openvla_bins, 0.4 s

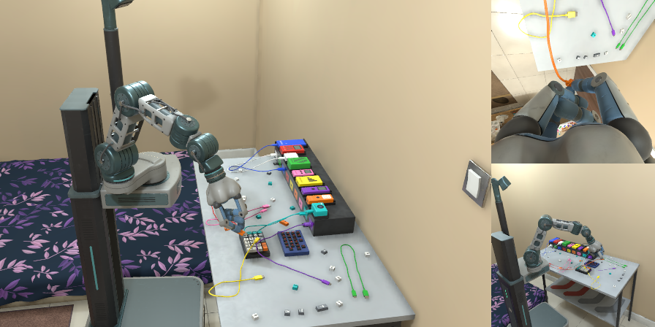R -20 189 1489, 39 90 18, 75 -21 -62, 0, tips 0 21 128, 9 0 153, 0 -19 96, -9 0 153. Base. Camera 1115, 2 -89 -46

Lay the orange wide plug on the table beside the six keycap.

129 132 110 127 138 129 0 128 128 128 128 128 128 128 128 128 128 128 128 128 128 128
